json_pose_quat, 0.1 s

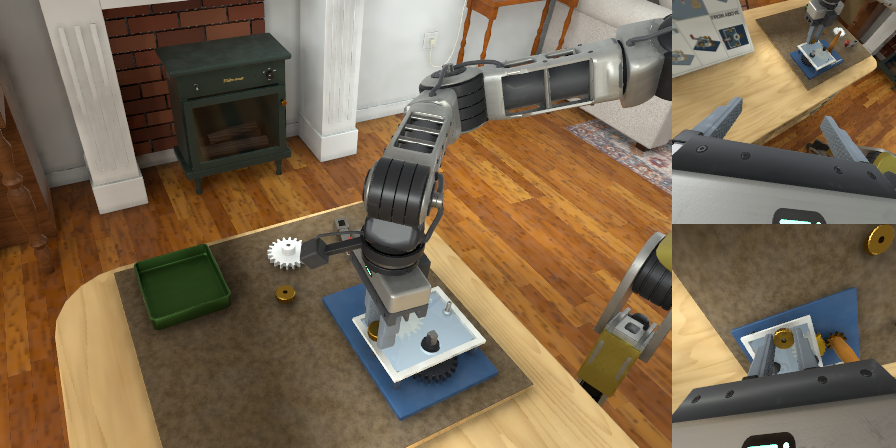R 497 -316 73, 0 0 -100, -40 -92 0, 27. L 354 79 256, 41 -62 -67, -85 -52 -4, 110. Base. Camera 854 -58 601, -55 -53 -64, -72 69 4
{"right": {"position": [0.497, -0.316, 0.073], "rotation": [0.001, -0.979, 0.202, 0.001], "gripper": 0.027}, "left": {"position": [0.354, 0.079, 0.256], "rotation": [0.184, 0.792, -0.455, 0.363], "gripper": 0.110}, "base": [0.000, 0.000, 0.000]}

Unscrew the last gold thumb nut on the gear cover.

{"right": {"position": [0.498, -0.316, 0.074], "rotation": [0.001, -0.999, -0.032, 0.001], "gripper": 0.000}}
